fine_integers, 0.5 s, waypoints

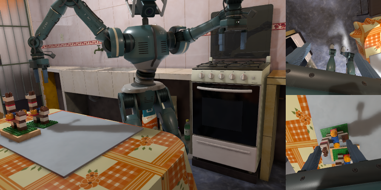R -36 -622 251, 0 -1 -100, 77 63 -1, 63. L 514 213 374, 0 0 -100, 0 -100 0, 110. Base. Camera 1267 -522 411, -91 35 -23, 37 93 -6
-3553,-62191,25077,13407,28353,-146,6255,51404,21301,37411,31412,-6,11,11000,0,0,0

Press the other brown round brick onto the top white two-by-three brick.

-2137,-55822,26162,13435,28404,-24,8005,51491,21287,37348,31407,-4,-7,11000,2,-4,0
